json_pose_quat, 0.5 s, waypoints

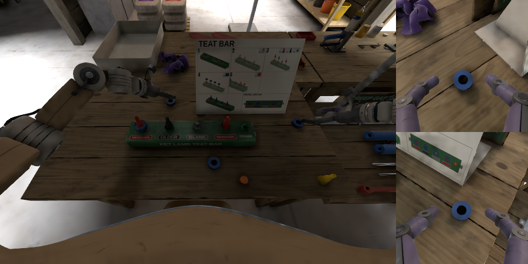R 464 -460 84, 55 34 -76, 53 -85 0, 73, tips 0 -45 145, 0 45 146. L 596 148 83, 59 -37 -72, -53 -84 0, 74, tips 0 46 146, 0 -45 147. Base. Head 0 57. Camera 91 -2 543, 54 0 -84, 0 -100 0
{"right": {"position": [0.464, -0.460, 0.084], "rotation": [0.094, -0.903, -0.258, -0.330], "gripper": 0.073, "thumb": [0.000, -0.045, 0.145], "index": [0.000, 0.045, 0.146]}, "left": {"position": [0.596, 0.148, 0.083], "rotation": [0.103, 0.890, -0.259, 0.362], "gripper": 0.074, "thumb": [0.000, 0.046, 0.146], "index": [0.000, -0.045, 0.147]}, "base": [0.000, 0.000, 0.000], "head": [0.001, 0.995]}

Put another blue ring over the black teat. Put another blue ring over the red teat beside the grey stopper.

{"right": {"position": [0.478, -0.452, 0.030], "gripper": 0.056, "thumb": [0.000, -0.036, 0.146], "index": [0.000, 0.036, 0.146]}, "left": {"position": [0.609, 0.141, 0.029], "gripper": 0.057, "thumb": [0.000, 0.037, 0.146], "index": [0.000, -0.036, 0.147]}, "head": [0.000, 0.994]}
